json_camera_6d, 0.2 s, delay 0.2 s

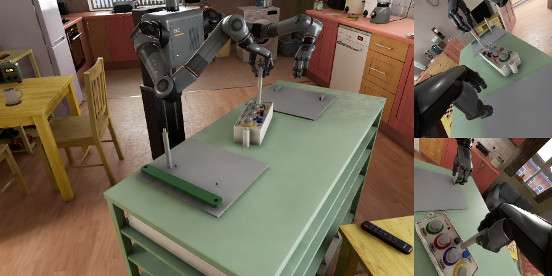R 213 -261 1209, 5 87 49, 100 -7 1, 9, tips 17 35 123, 25 60 124, 6 61 124, -14 42 56. L 442 -310 1436, 5 87 49, 49 -45 75, 43, tips 16 -17 124, 26 -76 125, 6 -76 124, -13 -40 66. Base. Camera 1512, -5 -87 -49
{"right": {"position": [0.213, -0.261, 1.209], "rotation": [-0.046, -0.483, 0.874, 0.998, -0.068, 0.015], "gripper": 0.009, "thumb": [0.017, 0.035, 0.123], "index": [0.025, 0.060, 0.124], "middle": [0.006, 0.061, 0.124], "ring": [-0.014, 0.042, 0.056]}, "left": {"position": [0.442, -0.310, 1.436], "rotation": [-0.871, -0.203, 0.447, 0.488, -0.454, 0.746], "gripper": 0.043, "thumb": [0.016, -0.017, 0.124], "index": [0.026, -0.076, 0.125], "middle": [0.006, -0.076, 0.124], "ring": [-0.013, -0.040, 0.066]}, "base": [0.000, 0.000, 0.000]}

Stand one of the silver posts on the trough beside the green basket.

{"right": {"position": [0.239, -0.307, 1.295], "rotation": [-0.311, -0.453, 0.836, 0.949, -0.199, 0.245], "gripper": 0.000, "thumb": [0.019, 0.057, 0.114], "index": [0.024, 0.048, 0.120], "middle": [0.006, 0.050, 0.119], "ring": [-0.013, 0.042, 0.056]}, "left": {"position": [0.442, -0.310, 1.436], "rotation": [-0.872, -0.203, 0.446, 0.488, -0.452, 0.747], "gripper": 0.043, "thumb": [0.016, -0.017, 0.124], "index": [0.027, -0.076, 0.125], "middle": [0.006, -0.076, 0.124], "ring": [-0.013, -0.040, 0.066]}, "base": [0.000, 0.000, 0.000]}
